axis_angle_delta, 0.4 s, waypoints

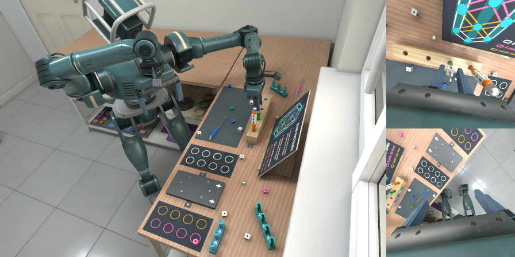R 416 -17 1100, 0 0 -100, 0 -100 0, 110. L 409 383 887, 11 9 -99, 62 -78 0, 30. Base. Camera 1105 -186 1638, -68 25 -69, 46 88 -13

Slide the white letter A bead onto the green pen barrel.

right position: 0.0 0.0 0.0
left position: 0.0 0.0 1.1; rotation: -0.36 -0.92 -0.14 0.1; gripper: 3.0
base: 0.0 0.0 0.0
